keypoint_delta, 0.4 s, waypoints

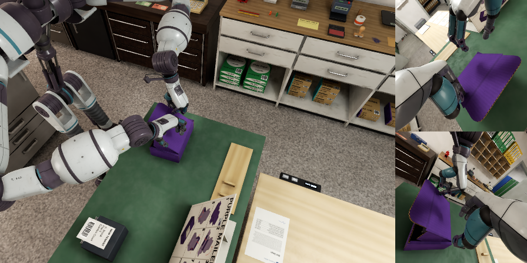R -85 866 605, 19 98 8, 64 -18 75, 59, tips 21 18 153, 30 98 155, 6 98 154. L -87 901 778, -20 96 17, -73 -26 63, 0, tips 29 -54 100, 26 -60 154, 8 -54 93. Base. Camera 1879, 2 81 59, 100 -3 0

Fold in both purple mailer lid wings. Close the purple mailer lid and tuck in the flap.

R540507534446486478463522451t500500500i500500500m500500500 L498501499504499505503500504t500500500i500500501m501500500 B500500500
